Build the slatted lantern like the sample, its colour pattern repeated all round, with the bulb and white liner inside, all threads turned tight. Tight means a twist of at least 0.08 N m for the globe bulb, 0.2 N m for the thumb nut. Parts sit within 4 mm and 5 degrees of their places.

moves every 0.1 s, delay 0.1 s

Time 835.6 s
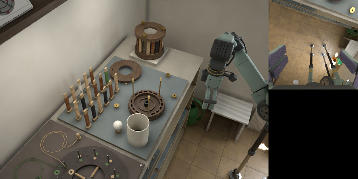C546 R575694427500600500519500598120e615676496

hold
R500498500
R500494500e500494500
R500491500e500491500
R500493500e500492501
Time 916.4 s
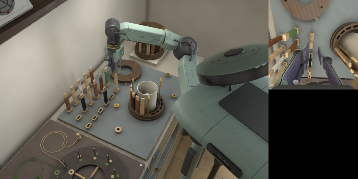C546 R473715496501600499590499456024e559680493

R499502500501502501500
hold
R500500500
R500505500
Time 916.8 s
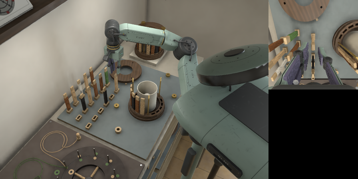C546 R473716496500600500588500453024e559681493

R500514500
R500521501
R500523500
R500518500
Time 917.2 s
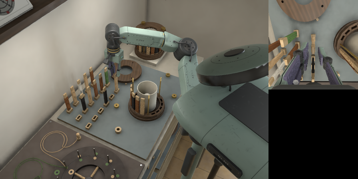C546 R473722496500600500589500454024e560683494

R500509500
hold
hold
R500500500500500500476
R500500500
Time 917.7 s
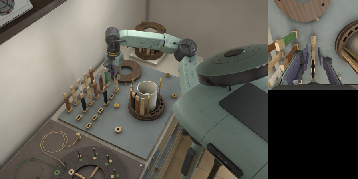C546 R473726496500600500588500453024e561685495

hold
hold
hold
hold
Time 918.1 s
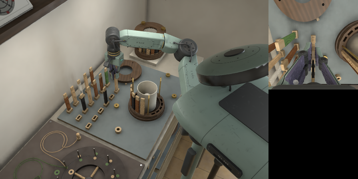C546 R473726496500600500588500453008e561685495

hold
hold
R500498500
R500489500
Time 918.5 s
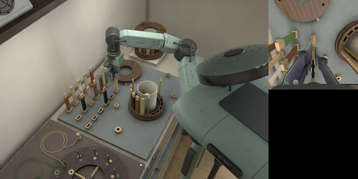C546 R473726496500600500588500453007e561685495

R501479500
R506471500500504500500
R515469500500510500500
R530471501500524500500e525486492
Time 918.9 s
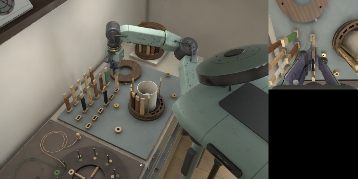C546 R474717496500600500587500450007e561682494

R545477501500537500500e538492494
R556486502500546500500e551492490
R563493501499552499500e558496487
R566497501499554499500e560500483
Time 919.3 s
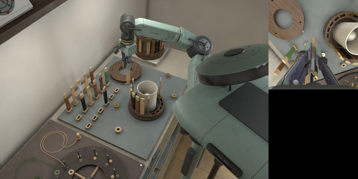C546 R493708497499600501549501413007e575677491

R565500500499553499500e560499476
R563500496499552499500e557504476
R559500491499549499500e551512480
R548501488499541499500e539518487
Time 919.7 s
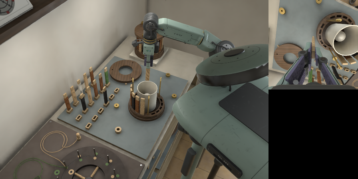C546 R519708496499600501477500403007e600677482

R534501486499532499500e528513489
R514501482499520499500e512507496
R498502479500512499500e501499499
R489506480
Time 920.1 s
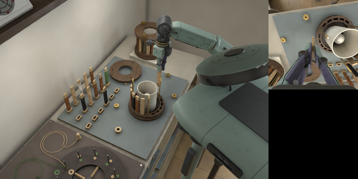C546 R531708490500600500441500419007e613683478

R488511484
R493517490
R497520497499500501500
R500513500
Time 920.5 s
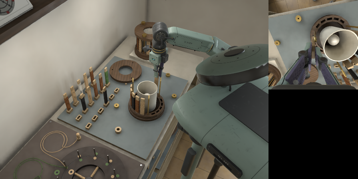C546 R527713484501600501439501421007e611682478

hold
R500500500
hold
hold
R500502501
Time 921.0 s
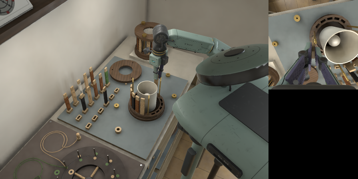C546 R527716484500600500439500421007e612684479

R500503501
R500506501
R500509500
R500513500
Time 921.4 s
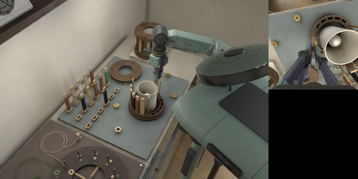C546 R527717485500600500439500421007e612685479

R500514500
R500509500
hold
hold
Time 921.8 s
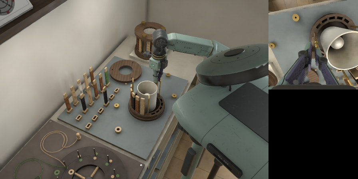C546 R527722485500600500439500421007e613687480

R500500500500500500517
hold
hold
hold
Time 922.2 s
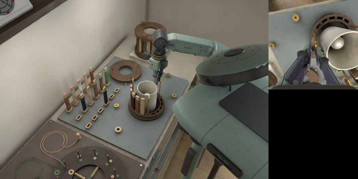C546 R527722485500600500439500421014e613687480

hold
hold
R500499500
R500490500
